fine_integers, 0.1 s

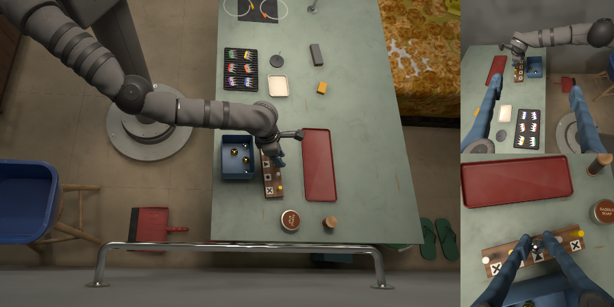R 784 -57 79, 44 11 -89, 54 -82 17, 22. L 420 96 458, 51 -57 -65, -84 -51 -21, 124. Camera 762 -453 1022, -13 31 -94, 82 57 8
78402,-5681,7909,28797,9250,7202,2218,42018,9573,45755,22490,-14143,11783,12400

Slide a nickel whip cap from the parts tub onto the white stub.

78399,-5676,7255,28790,9246,7207,1259,42015,9576,45754,22490,-14140,11783,12400
